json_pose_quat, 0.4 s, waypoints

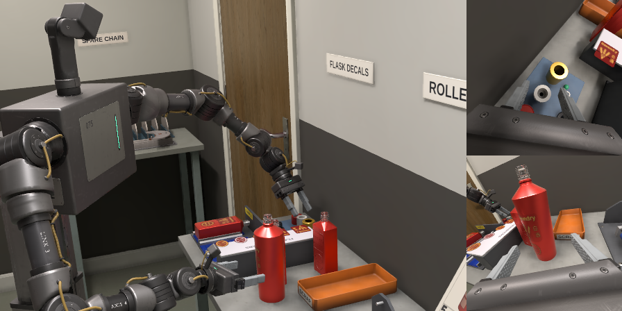R 499 12 995, 57 80 -21, 82 -58 0, 102. L 551 562 956, 54 -35 -77, -55 -84 0, 59. Base. Camera 911 -1372 1738, -28 92 -28, 96 27 -7
{"right": {"position": [0.499, 0.012, 0.995], "rotation": [0.288, -0.689, -0.358, -0.560], "gripper": 0.102}, "left": {"position": [0.551, 0.562, 0.956], "rotation": [0.098, 0.901, -0.267, 0.327], "gripper": 0.059}, "base": [0.000, 0.000, 0.000]}

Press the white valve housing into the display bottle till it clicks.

{"right": {"position": [0.549, 0.106, 0.977], "rotation": [0.316, -0.673, -0.387, -0.545]}, "left": {"position": [0.552, 0.562, 0.908], "rotation": [0.098, 0.902, -0.267, 0.326]}}
